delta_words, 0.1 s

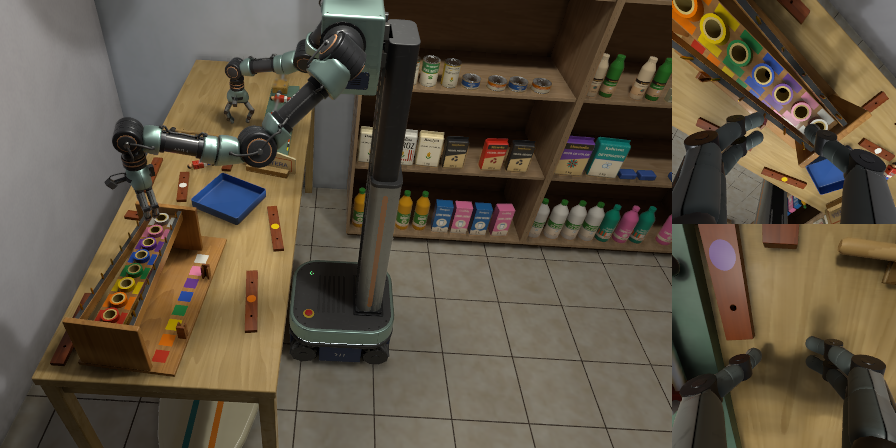R -351 1212 1971, 0 100 0, -100 0 -2, 48, tips 0 -33 145, 12 31 146, -12 32 146. L -471 969 1094, 0 100 -1, -56 1 83, 45, tips 0 31 145, 12 -30 146, -12 -31 147. Base. Camera 1260, 4 67 74, 100 -5 0

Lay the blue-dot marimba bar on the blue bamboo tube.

R right 3 up 3 near 7 cw 6 close 1t500501500i500500500m500500500 L right 0 tipaway 0 open 1t500500500i500500500m500500500 B500500500
